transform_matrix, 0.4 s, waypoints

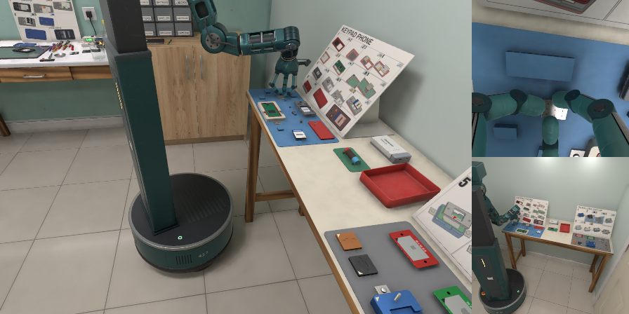R 444 -155 15, 1 0 -100, -66 -75 0, 12, tips 0 -16 137, 10 6 153, -13 8 137. Base. Camera -272 -1011 482, 40 70 -59, 87 -49 2
matrix: 0.753 -0.658 0.005 0.444 -0.658 -0.753 -0.003 -0.155 0.006 -0.001 -1.000 0.015; gripper: 0.012; thumb: 0.000 -0.016 0.137; index: 0.010 0.006 0.153; middle: -0.013 0.008 0.137
base: 0.000 0.000 0.000

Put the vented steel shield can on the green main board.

matrix: 0.753 -0.658 0.004 0.430 -0.658 -0.753 -0.002 -0.148 0.004 -0.001 -1.000 0.015; gripper: 0.013; index: 0.012 0.007 0.152
